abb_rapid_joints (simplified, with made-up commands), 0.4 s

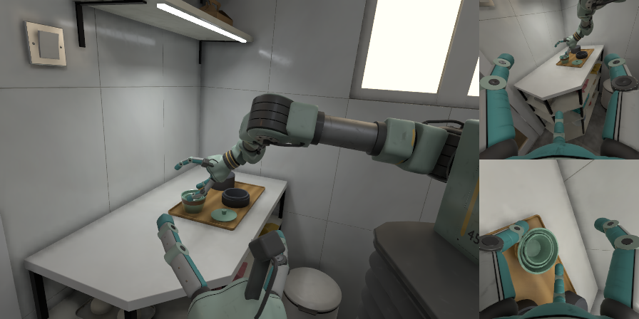R joints 99 2 118 91 117 82 106, 629 -520 853, 80 -7 -59, 21 -89 40, 110, tips 0 -61 147, 59 34 147, -52 30 147. L joints 32 28 -18 119 -106 67 -120, 483 36 981, 26 -96 -7, -91 -27 30, 142, tips 0 82 147, 71 -41 147, -71 -41 147. Torso joints 258. Base. Camera 459 324 1202, 2 -96 -29, -100 -4 7
T_ROB_R: MoveAbsJ [98.6,2.2,118.3,91.4,117.0,82.0,106.0], v10, fine, tool0;
T_ROB_R: g_MoveTo 109.9;
T_ROB_R: Set_thumb [0.0,-60.7,146.9];
T_ROB_R: Set_index [59.1,33.9,146.9];
T_ROB_R: Set_middle [-51.9,30.0,147.2];
T_ROB_L: MoveAbsJ [32.0,28.5,-17.7,118.5,-106.4,67.0,-120.3], v10, fine, tool0;
T_ROB_L: g_MoveTo 142.1;
T_ROB_L: Set_thumb [0.0,82.0,146.6];
T_ROB_L: Set_index [71.1,-41.0,146.5];
T_ROB_L: Set_middle [-71.1,-41.1,146.5];
Set_torso [258.4];
Set_base [0.0,0.0,0.0];

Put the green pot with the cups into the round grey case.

T_ROB_R: MoveAbsJ [97.9,2.3,118.6,91.3,117.6,82.1,105.6], v10, fine, tool0;
T_ROB_R: g_MoveTo 113.7;
T_ROB_R: Set_thumb [0.0,-64.9,146.4];
T_ROB_R: Set_index [56.3,32.8,146.8];
T_ROB_R: Set_middle [-56.2,32.7,146.9];
Set_base [-0.1,-0.1,0.0];
